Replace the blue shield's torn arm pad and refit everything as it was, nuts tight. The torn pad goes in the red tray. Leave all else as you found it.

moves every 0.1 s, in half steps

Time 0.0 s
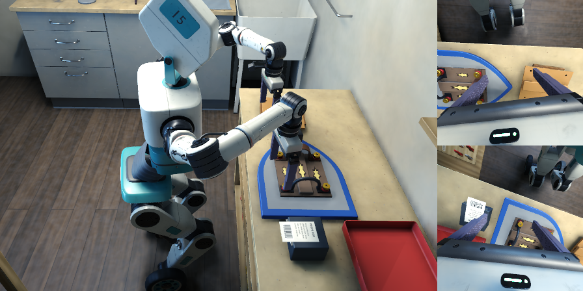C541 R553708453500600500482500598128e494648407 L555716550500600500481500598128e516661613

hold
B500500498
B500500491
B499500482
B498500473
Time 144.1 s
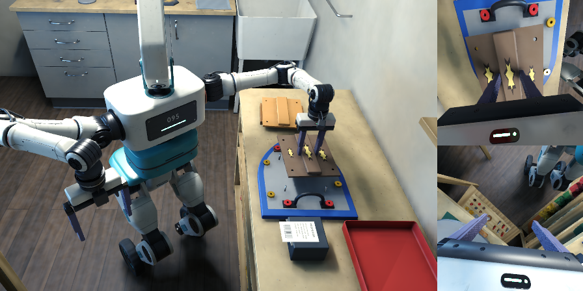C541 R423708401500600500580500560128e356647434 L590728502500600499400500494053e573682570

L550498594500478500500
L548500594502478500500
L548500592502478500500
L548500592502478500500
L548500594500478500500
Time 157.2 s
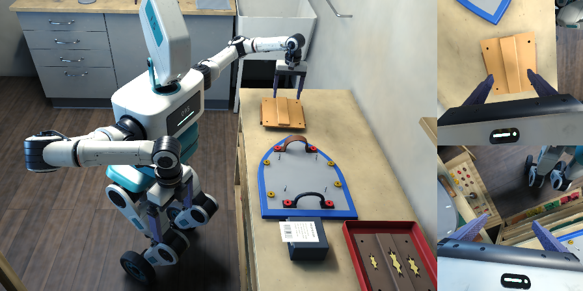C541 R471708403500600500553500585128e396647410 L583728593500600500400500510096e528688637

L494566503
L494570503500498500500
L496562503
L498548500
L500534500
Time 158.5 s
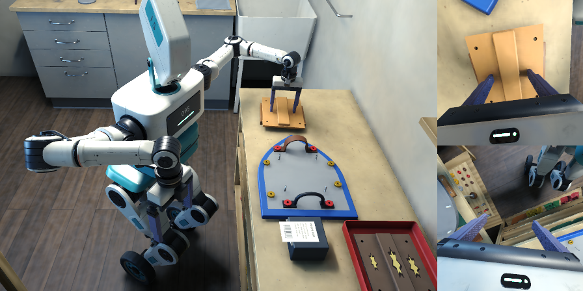C541 R471708404500600500553500585128e396647410 L582748594500600500400500509096e523689640

hold
L500498500500500500460
L500498500500500500460
L500500500500500500490
L500500500500500500490
L500494500500500500490
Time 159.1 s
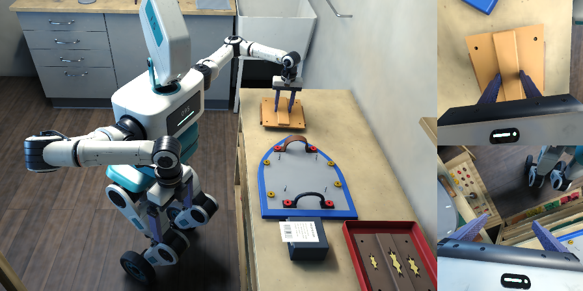C541 R471708404500600500553500585128e396647410 L582748594500600500400500509053e523689640

L500480500
L500466500
L500456500
L500444500
L500430498
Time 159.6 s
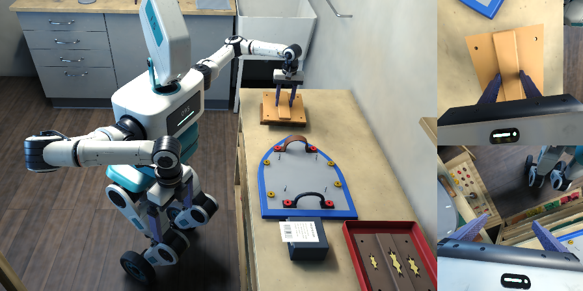C541 R471708404500600500553500585128e396647410 L582738594500600500400500509053e524688639

L493436477500494500500
L481460442500484500500
L472482417500476500500
L468494408500472502500
L468498406498472502500
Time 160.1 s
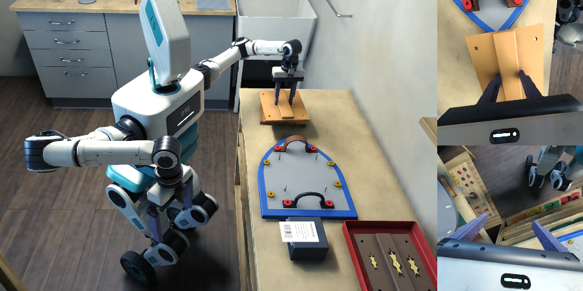C541 R471708404500600500553500585128e396647410 L577728578500600501400500492053e533688633

L468500406498472500500
Re500500500 L469500410498474500500e542492457
L472500417498476500500
L478498434498480500500
L485500456500486500500
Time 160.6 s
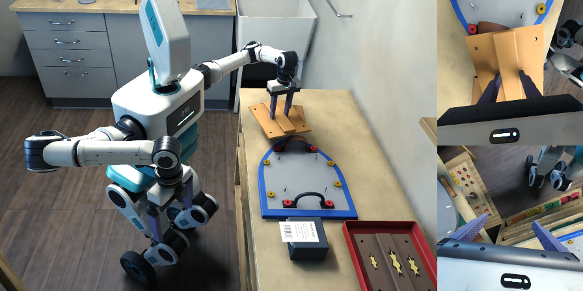C541 R471708403500600500553500585128e396647410 L569728555500600500405500469053e545687621

L492500475
hold
L500500500498500500500
hold
hold
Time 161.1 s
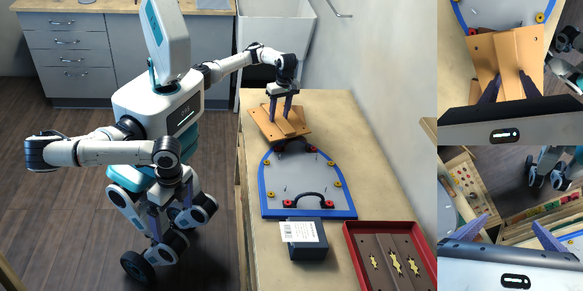C541 R471707404500600500553500585128e396647410 L568728552500600499406500466053e547687619

hold
B500500496
B500500484
B500500467
R498500498 L499498496 B500500451
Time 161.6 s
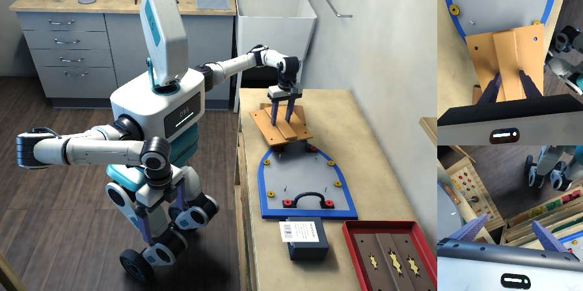C541 R464707402500600500558500582128e390647413 L569728545500600499404500471053e551687614

B500500441
R498500500 B500500436
R498500500 B500500436
B500500440
B500500450
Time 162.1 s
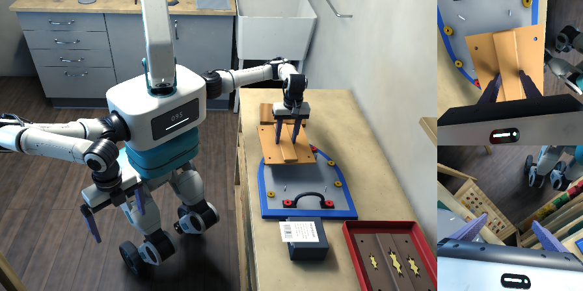C541 R431708401500600500577500564128e364648428 L569728512500600500400500497053e569687585

L500500500 B500500464
B500500481
R502500500 L500500502
R504500499
L500500502
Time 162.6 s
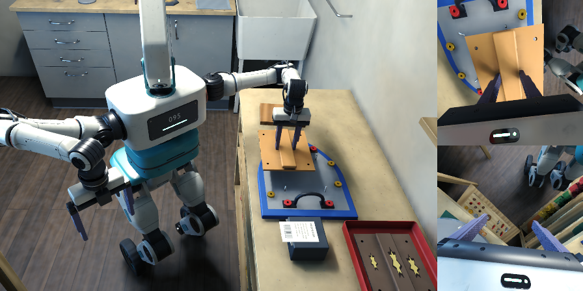C541 R425707401500600500580500561128e358647434 L568728506500600499400500502053e572687577

hold
hold
L511500492
L521500481
L534502471
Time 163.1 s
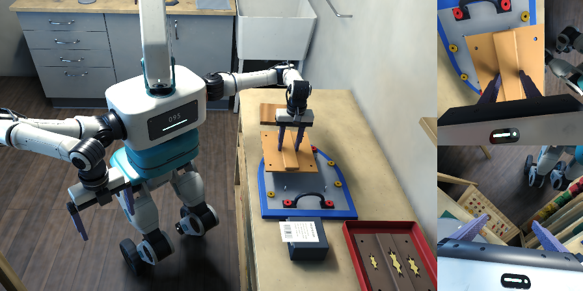C541 R425708401500600500580500561128e358647434 L572728503500600500400500502053e573687575

L545502463
L550502458
L550506458
L541520466
L529534476500500498500
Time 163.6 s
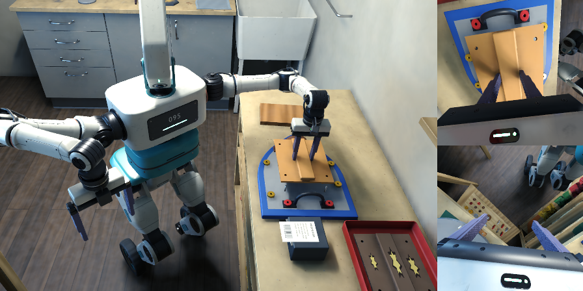C541 R425708401500600500580500561128e358647434 L583730494499600500400499502053e575688564

L514544488
L503546495
L500536500
L500526500
L500526500
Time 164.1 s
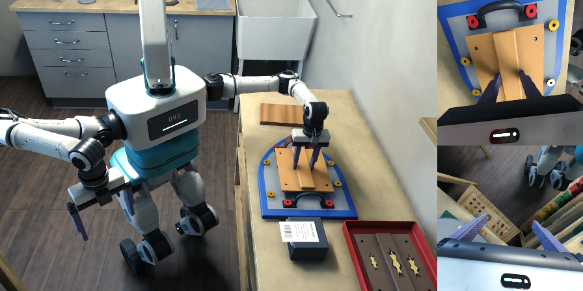C541 R425707401500600500580500561128e358647434 L585742492500600500400500502053e575691565

L500530500
L500530502
L500526500
L500514500
hold
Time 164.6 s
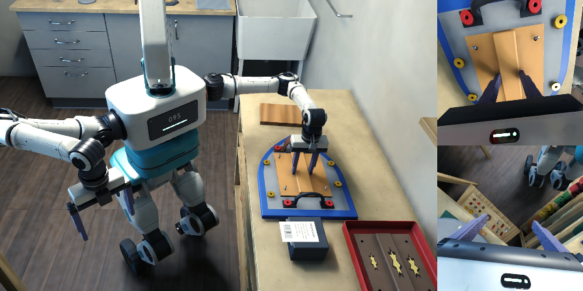C541 R425708401500600500580500561128e358647434 L585748492500600500400500502053e575693566

hold
hold
hold
L498500500500500500511
hold
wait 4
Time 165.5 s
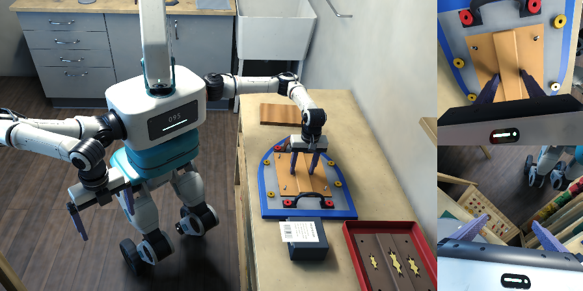C541 R425708401500600500580500561128e358647434 L585748492500600500400500502064e575693566

L502492500
L502480500
L500456500
L500430500
L499420510500486500500e499472496
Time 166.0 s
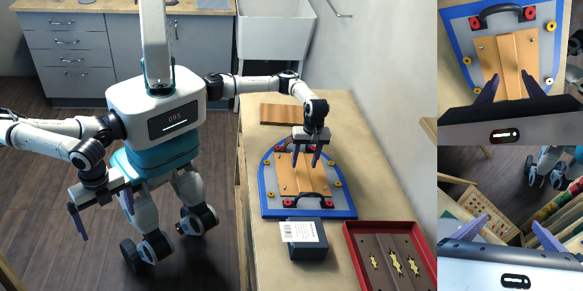C541 R425708401500600500580500561128e358647434 L585736493500600500400500500064e575690564

L500428528500464500500e498472512
L501450548500442500500
L503478564500422500500
L503496572500412502500
L503500572500408502500
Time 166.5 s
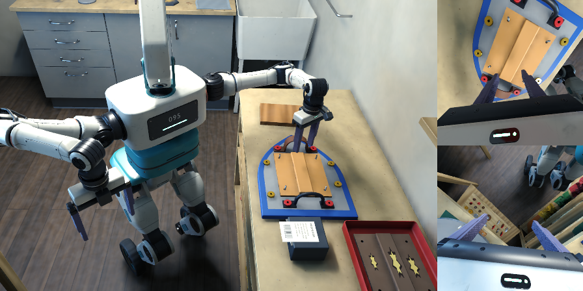C541 R425708401500600500580500561128e358647434 L586727508500600499421500438064e572687576

L501502573502408502500
L501502573502410500500
L502500566500418500500
L502500556500430500500
L502500542502448502500
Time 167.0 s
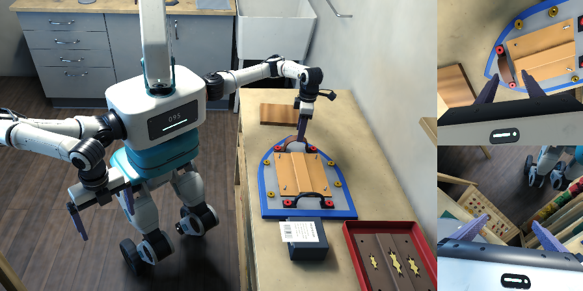C541 R425707401500600500580500561128e358647434 L586727526500600500486500401064e566688592

L500500526502466502500
L500500514500480500500
L501500506
hold
hold
L500500500
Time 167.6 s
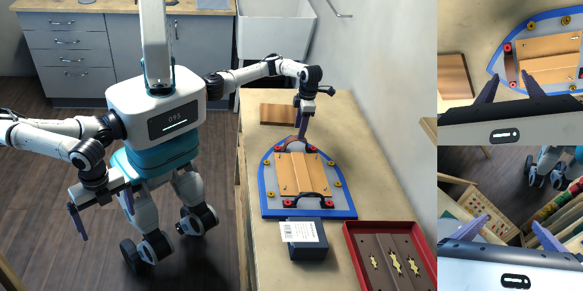C541 R425708401500600500580500561128e358647434 L586727529500600500498500400064e564688595

hold
hold
L500510500500500500484
L500522498
L500534498
L500542498
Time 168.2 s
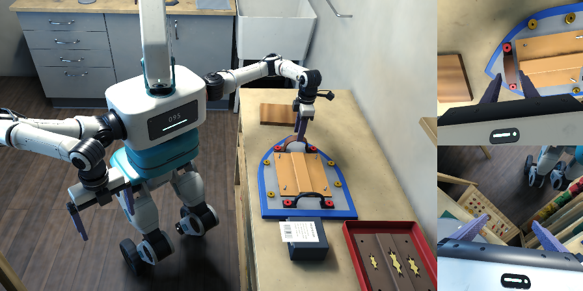C541 R425708401500600500580500561128e358647434 L586732529500600500499500400048e563688596

L500536500
L500526500
L500514500
hold
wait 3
L500500500500502500460
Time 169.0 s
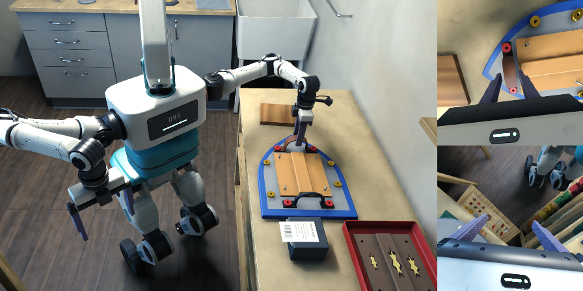C541 R425708401500600500580500561128e358647434 L586738529500600500498500400048e562689598

L500500500500502500460
L500500500500500500460
hold
L500500500500500500466
hold
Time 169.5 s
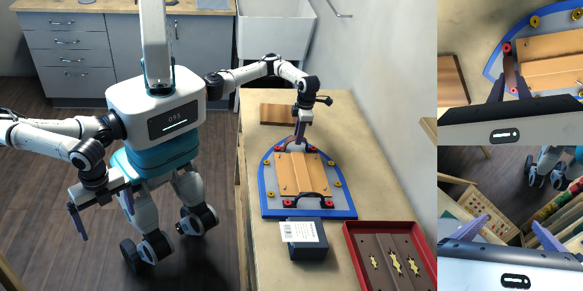C541 R425708401500600500580500561128e358647434 L586738529500600500498500400028e562689598

L500494500
L500482500
L500468498
L499456496
L500458484
